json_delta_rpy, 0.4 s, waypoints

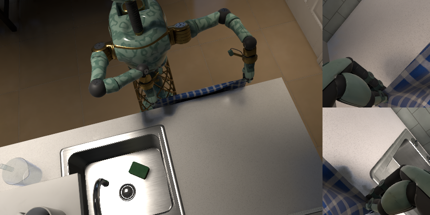R 279 -7 997, -17 0 -98, 98 0 -17, 0, tips 12 33 105, 18 41 105, 4 41 105. L 278 443 996, -17 0 -98, -98 0 17, 0, tips 12 -32 105, 19 -42 106, 5 -41 105. Camera 874 36 2182, -42 -1 -91, 21 97 -11

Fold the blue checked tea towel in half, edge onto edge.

{"right": {"position": {"x": 78.2, "y": -1.4, "z": -38.7}, "rotation": {"roll": -0.1, "pitch": 0.2, "yaw": 1.0}, "thumb": {"thumb_x": 4.7, "thumb_y": 33.1, "thumb_z": -18.7}, "index": {"index_x": -2.9, "index_y": -22.4, "index_z": -12.8}, "middle": {"middle_x": 0.1, "middle_y": -10.6, "middle_z": -6.7}}, "left": {"position": {"x": 78.4, "y": -0.5, "z": -41.5}, "rotation": {"roll": 0.0, "pitch": -1.2, "yaw": 1.6}, "thumb": {"thumb_x": 5.0, "thumb_y": -34.8, "thumb_z": -19.9}, "index": {"index_x": -4.3, "index_y": 23.7, "index_z": -13.2}, "middle": {"middle_x": -0.1, "middle_y": 8.9, "middle_z": -5.5}}}
